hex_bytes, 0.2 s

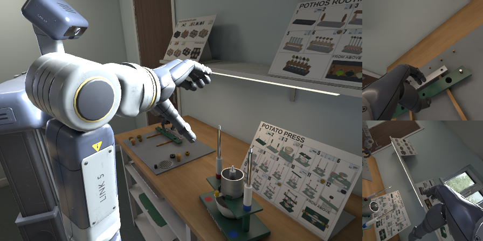R 14 135 402, 57 71 41, 13 -58 81, 96, tips 15 -12 123, 21 106 124, 4 106 125, -13 107 122, -28 104 102. L -117 596 1369, 1 100 -1, -82 0 -57, 40, tips 15 -19 124, 24 -74 125, 7 -75 125, -10 -40 66, -21 -39 59. Base. Camera 675, -2 37 93, 100 6 0

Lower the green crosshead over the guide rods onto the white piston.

8038048008008008000008008008008008008008008008008008008008008008006F47CA8378087E682C95B800800800800800800800800800800800800800800800800800800
